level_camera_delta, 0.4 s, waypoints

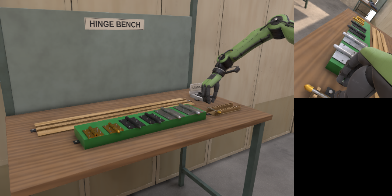R 332 358 1142, 1 100 -7, -85 -2 -52, 16, tips 15 31 124, 23 62 126, 6 63 125, -10 40 66. Base. Camera 431, 1 29 96, 100 -2 0

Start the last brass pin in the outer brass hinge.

R517537496504499500501t500500500i500500500m500501501r500500500 B500500500
